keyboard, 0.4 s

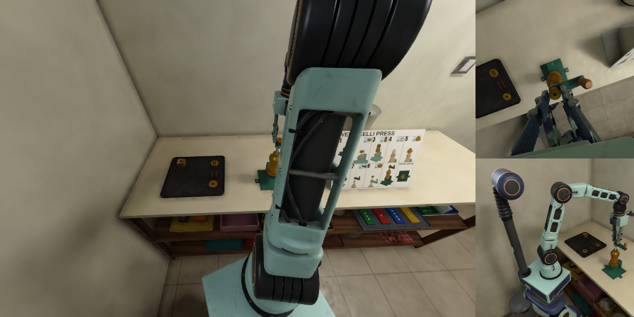R 176 403 526, 1 100 1, 100 -1 -6, 29. Base. Head -22 45. Camera 1498, 0 71 71, 100 0 0

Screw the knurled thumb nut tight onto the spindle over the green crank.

> q6 z9
